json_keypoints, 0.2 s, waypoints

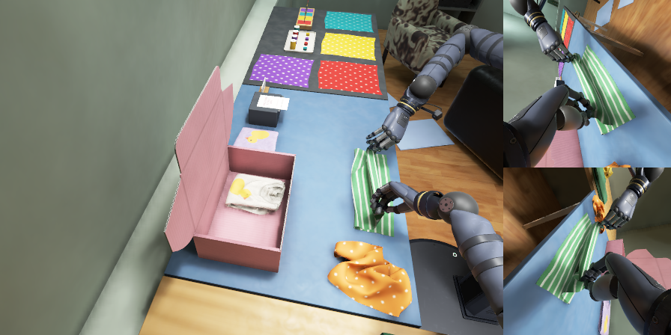R 437 -178 869, 54 -4 -84, 8 100 0, 0, tips 13 52 119, 21 56 126, 4 58 127, -12 50 122, -28 51 109. L 438 89 868, 54 3 -84, -6 100 0, 0, tips 16 -54 121, 23 -63 125, 5 -39 121, -12 -50 122, -27 -52 109. Base. Camera 688 649 1588, 14 -66 -73, -98 -19 -1
{"right": {"points": [372.9, -172.4, 969.9, 436.4, -187.7, 868.7, 438.0, -167.8, 868.7], "thumb": [13.2, 51.8, 119.0], "index": [21.3, 55.9, 125.6], "middle": [4.2, 58.4, 127.1], "ring": [-12.2, 49.8, 122.0], "little": [-27.5, 50.8, 109.1]}, "left": {"points": [374.0, 84.6, 969.1, 437.7, 98.6, 867.8, 438.9, 78.6, 867.8], "thumb": [16.4, -54.2, 120.6], "index": [22.6, -63.3, 125.0], "middle": [4.9, -39.2, 121.1], "ring": [-12.4, -49.7, 121.7], "little": [-27.2, -51.7, 109.4]}, "base": [0.0, 0.0, 0.000]}

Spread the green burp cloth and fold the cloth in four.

{"right": {"points": [352.1, -171.0, 953.0, 421.8, -186.8, 856.2, 423.4, -166.8, 856.1], "thumb": [19.2, 74.0, 105.1], "index": [19.3, 35.2, 115.4], "middle": [5.0, 43.5, 120.0], "ring": [-12.2, 50.4, 122.0], "little": [-27.4, 50.8, 109.1]}, "left": {"points": [353.6, 84.3, 952.4, 423.4, 98.6, 855.3, 424.6, 78.7, 855.3], "thumb": [20.3, -79.8, 103.8], "index": [20.1, -43.5, 117.3], "middle": [4.8, -36.4, 119.0], "ring": [-12.4, -50.2, 121.8]}, "base": [-0.1, 0.0, 0.000]}
